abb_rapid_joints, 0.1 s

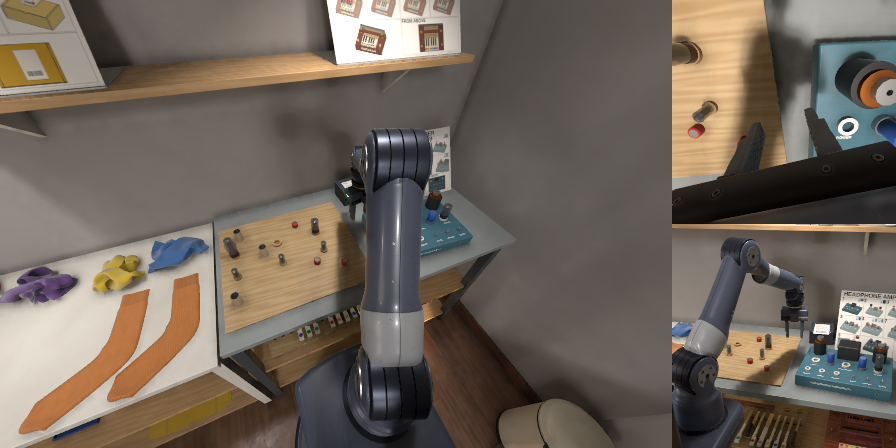R joints 20 44 70 0 66 -31, 554 -186 992, 0 -1 -100, 18 -98 0, 49. Torso joints 540. Base. Camera 16 123 1567, 65 -26 -72, -37 -93 0
MoveAbsJ [20.5,44.0,69.5,-0.4,66.5,-30.8], vmax, fine, tool0;
g_MoveTo 48.9;
Set_torso [539.6];
Set_base [0.0,0.0,0.0];

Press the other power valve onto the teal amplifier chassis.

MoveAbsJ [15.1,46.0,66.9,0.1,67.2,-26.5], vmax, fine, tool0;
Set_base [0.0,-0.1,0.0];
